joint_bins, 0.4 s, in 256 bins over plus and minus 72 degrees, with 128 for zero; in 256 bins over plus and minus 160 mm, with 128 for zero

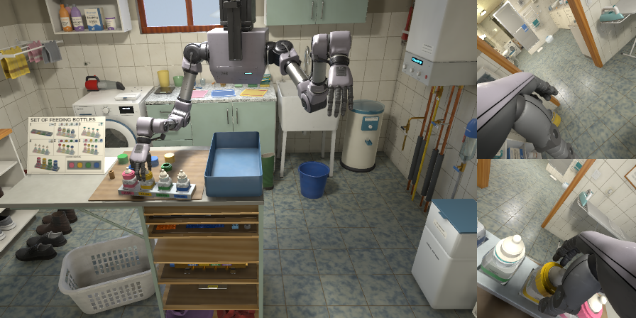R joints 7 16 103 14 -72 3, 516 -356 103, -1 -2 -100, 100 1 -1, 66, tips 15 6 125, 24 87 125, 5 87 126, -11 40 66, -27 38 59. L joints 57 26 95 27 -114 3, 593 425 471, 0 0 -100, -100 0 0, 96, tips 15 12 123, 26 -105 124, 5 -106 125, -16 -106 122, -40 -102 103. Torso joints 788. Base. Camera 1714 310 851, -87 -17 -47, -18 98 -3

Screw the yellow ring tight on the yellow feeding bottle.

143 144 109 191 109 45 177 128 128 128 128 128 128 128 128 128 128 128 128 128 128 128 128 128 128 128 128 128 255 128 128 128 128 128 128 128 128 128 128 128 128 128 128 128 128 128 128 128
